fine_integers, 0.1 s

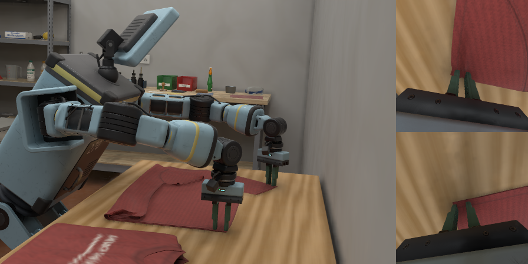R 570 -278 14, 0 0 -100, -100 0 0, 20. L 691 248 14, 0 0 -100, -85 53 -1, 13. Base. Camera 717 -1615 492, -16 97 -16, 98 17 5
56995,-27834,1449,-22237,22185,27,1975,69135,24777,1417,-15266,27436,-105,1326,0,0,0

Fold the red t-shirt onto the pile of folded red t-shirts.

56556,-27891,1049,-22222,22231,92,1172,68796,25002,1017,-15280,27455,-47,1209,7,0,-1
